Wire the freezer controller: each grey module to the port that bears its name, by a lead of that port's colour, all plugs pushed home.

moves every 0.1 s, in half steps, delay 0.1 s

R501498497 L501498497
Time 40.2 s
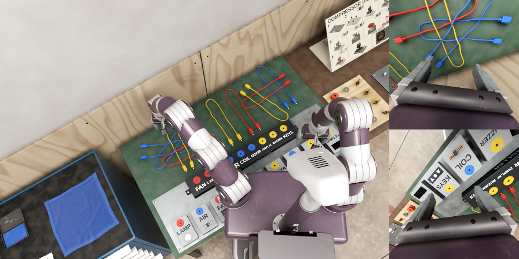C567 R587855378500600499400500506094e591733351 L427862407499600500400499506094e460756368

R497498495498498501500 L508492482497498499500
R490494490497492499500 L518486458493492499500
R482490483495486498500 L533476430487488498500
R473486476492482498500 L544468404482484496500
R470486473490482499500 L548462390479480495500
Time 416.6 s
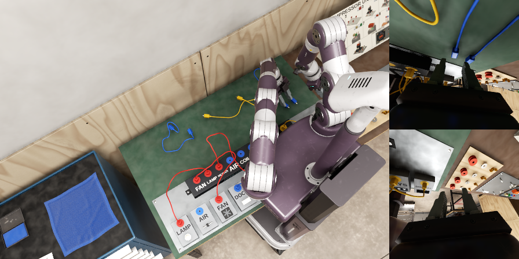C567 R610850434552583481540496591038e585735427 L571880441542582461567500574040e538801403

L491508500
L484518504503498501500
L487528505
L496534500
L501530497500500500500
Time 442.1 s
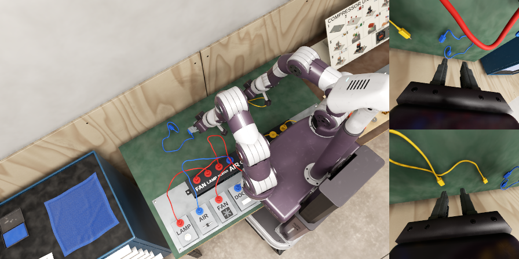C567 R516874447450584519444485419030e570766412 L460856406442581510455479413033e505747377

R507538517526500493500e488540495 L518532545522460490500
R505520509516502496500 L507516521512480496500
R504508503
L500498496
R501500497500500500500
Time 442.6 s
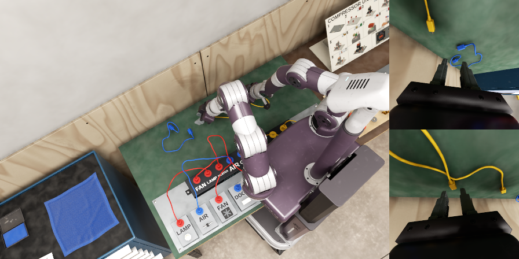C567 R517881451453582532444500417030e569772411 L463863415445583507478494403033e506752382

hold
hold
hold
hold
hold
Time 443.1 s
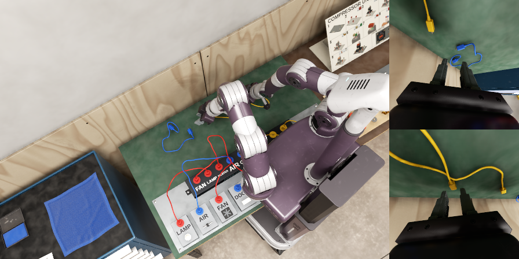C567 R517881451453582532444500417030e568772412 L463863414445583508478494403033e506752382

hold
hold
R500496496 L500498496
hold
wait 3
R501506502500500500506
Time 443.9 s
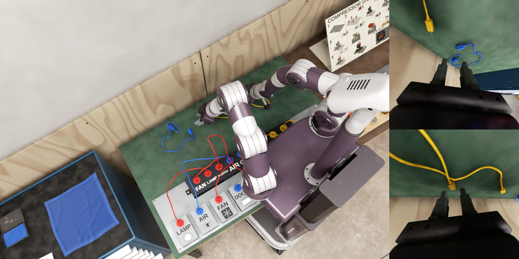C567 R517881451453582532444500417030e568772411 L463863414445583508478494403033e505752382

R500512504501500502500e489510513
R499518503e483510516
R500520500
R500518500
R502514499e491514509
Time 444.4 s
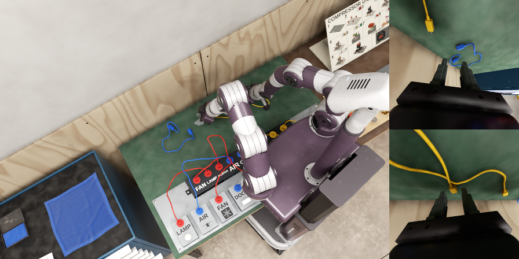C567 R516885452452582532444500417036e566774414 L463863414445583508478494403033e505752382

R503512496e490510510
R501512497e488510511
R501512497e490510510
R502510499e491510509
R502506499e494506506
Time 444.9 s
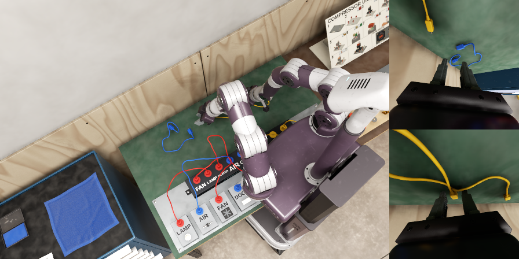C567 R516889452452582532444500417036e563777417 L463863414445583508478494403033e505752382

Re496504505
hold
hold
hold
hold
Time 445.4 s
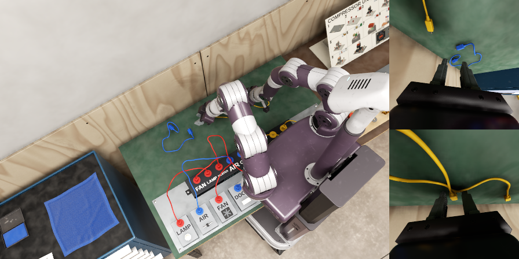C567 R517889452452582532444500417036e563777417 L463863414445583508478494403033e505752383

R499502498500500500464
hold
R500502500
hold
R500500500
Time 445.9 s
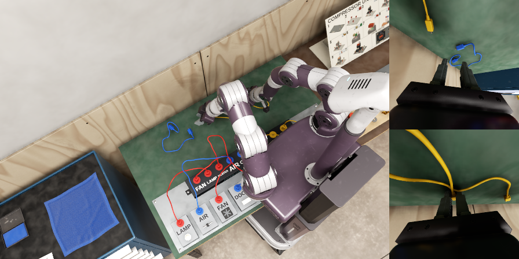C567 R517889452452582532444500417015e563777417 L463863414445583508478494403033e505752383

R500488500e496488505 Le502500499
R501472502e497474504 L503498501e504500498
R506450511505504504500e510460497 L505500504503500501500e505506497
R511436521507510508500 L511504512504500503500e509512504
R518448533505510509500 L525516530505496504500e520526524
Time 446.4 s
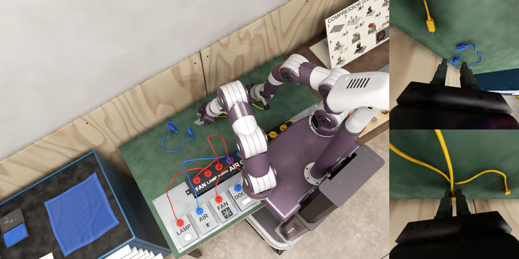C567 R517880454451580536441500419015e565769416 L464863416444583509478495403033e506753382

R524470540503508505500 L535532547506494506500e526544540
R521490530500500500500 L533556557507492505500e524562548
R511498512499494498500 L528570553507492501500e517572548
R504500500499494498500 L519562535505496497500
R502498495499496498500 L510544515504498495500
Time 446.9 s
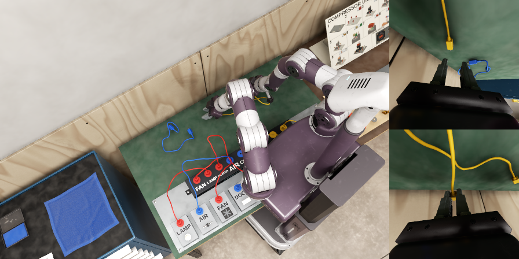C567 R521877460450579536441499419015e568767419 L471876427442581508484499401033e511765392

L505520504
hold
L501500497
hold
hold
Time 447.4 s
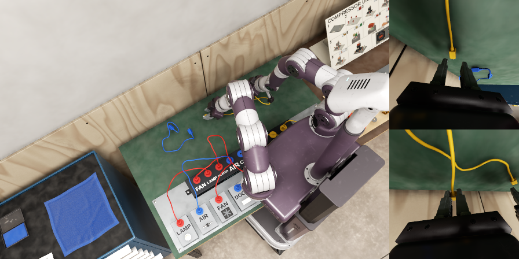C567 R521877460450579535442499418015e568767419 L471880429443582509485500401033e512770394

hold
R501498497
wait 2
L509508504499500498505
L515518510499502498500
L511526508
L505532502
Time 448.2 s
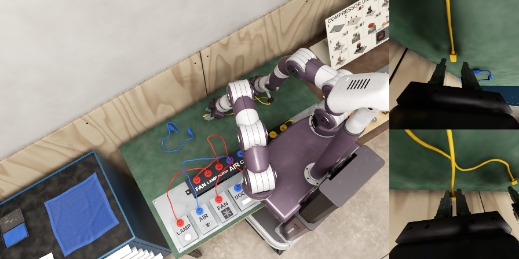C567 R521877460450579535442500418015e568767419 L473882430444582509484500401038e512772395

L502528499
L501520497
L501508497
hold
hold
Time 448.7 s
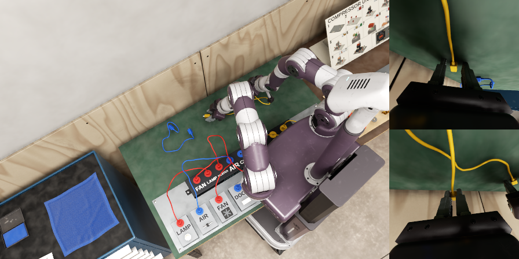C567 R521877460450579535442499418015e568767419 L473888430444582509484500401037e512778397

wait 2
L496498497
L492494498
L492498498
L496502497
hold
